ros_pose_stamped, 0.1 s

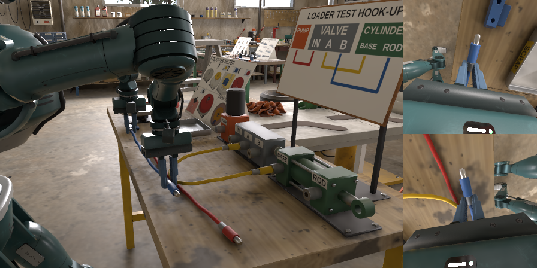R 381 -116 41, 1 -9 -100, -100 -7 0, 13. L 360 362 40, 1 8 -100, 100 1 1, 13. Base. Camera 210 -836 390, 32 90 -30, 94 -33 -1
right_pose: {position: {x: 0.3811, y: -0.1158, z: 0.0406}, orientation: {x: 0.730, y: -0.682, z: 0.032, w: 0.030}}
right_gripper: {position: 0.0127}
left_pose: {position: {x: 0.3598, y: 0.3620, z: 0.0404}, orientation: {x: -0.702, y: -0.711, z: -0.031, w: 0.027}}
left_gripper: {position: 0.0127}
base: {forward: 0.0000, left: 0.0000, turn_left: 0.000}

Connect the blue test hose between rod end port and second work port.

right_pose: {position: {x: 0.3889, y: -0.1262, z: 0.0756}, orientation: {x: 0.765, y: -0.643, z: 0.036, w: 0.023}}
right_gripper: {position: 0.0000}
left_pose: {position: {x: 0.3672, y: 0.3478, z: 0.0754}, orientation: {x: -0.738, y: -0.674, z: -0.036, w: 0.018}}
left_gripper: {position: 0.0000}
base: {forward: -0.0001, left: -0.0001, turn_left: 0.000}
